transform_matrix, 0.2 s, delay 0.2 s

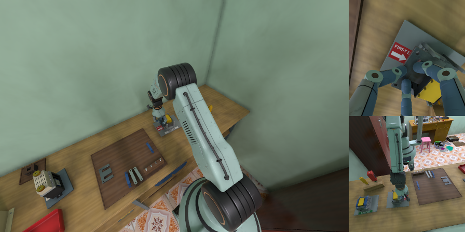R 564 -84 88, -1 -5 -100, -8 -100 5, 19, tips 0 -9 146, 18 10 147, -20 11 147. Base. Camera 34 164 768, 55 -39 -73, -58 -82 0
matrix: 0.996 -0.083 -0.009 0.564 -0.083 -0.995 -0.046 -0.084 -0.005 0.046 -0.999 0.088; gripper: 0.019; thumb: 0.000 -0.009 0.146; index: 0.018 0.010 0.147; middle: -0.020 0.011 0.147
base: 0.000 0.000 0.000

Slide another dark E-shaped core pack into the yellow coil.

matrix: 0.997 -0.079 -0.011 0.564 -0.079 -0.996 -0.051 -0.088 -0.007 0.051 -0.999 0.088; gripper: 0.005; thumb: 0.000 -0.014 0.144; index: 0.012 0.007 0.143; middle: -0.012 0.008 0.143
